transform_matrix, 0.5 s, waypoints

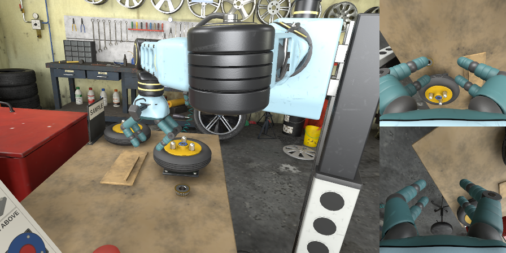R 445 -166 171, 0 0 -100, 3 100 0, 58, tips 18 -37 131, 19 37 131, -19 37 131, -19 -37 131. L 323 326 170, 0 0 -100, 98 19 0, 44, tips 18 30 115, 19 -30 114, -19 -30 114, -19 30 114. Base. Camera -8 779 426, 42 -84 -34, -89 -46 5
right matrix: -0.999 0.032 0.002 0.445 0.032 0.999 0.004 -0.166 -0.001 0.004 -1.000 0.171; gripper: 0.058; thumb: 0.018 -0.037 0.131; index: 0.019 0.037 0.131; middle: -0.019 0.037 0.131; ring: -0.019 -0.037 0.131
left matrix: -0.195 0.981 0.003 0.323 0.981 0.195 0.000 0.326 0.000 0.003 -1.000 0.170; gripper: 0.044; thumb: 0.018 0.030 0.115; index: 0.019 -0.030 0.114; middle: -0.019 -0.030 0.114; ring: -0.019 0.030 0.114
base: 0.000 0.000 0.000

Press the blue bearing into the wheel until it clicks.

done
